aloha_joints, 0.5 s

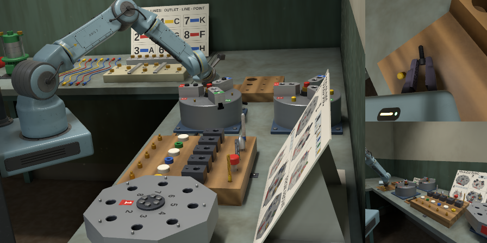R joints -25 66 -30 81 109 38 59, 785 148 16, 66 33 -67, 44 -90 0, 15. Torso joints 513. Base. Camera -166 -1643 622, 37 86 -35, 90 -43 -9
[-0.435, 1.148, -0.521, 1.409, 1.905, 0.667, 1.028, 0.21, 0.513, 0.000, 0.000, 0.000]

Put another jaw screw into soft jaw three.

[-0.442, 1.038, -0.564, 1.468, 1.660, 0.636, 1.179, 0.00, 0.513, 0.000, 0.000, 0.000]
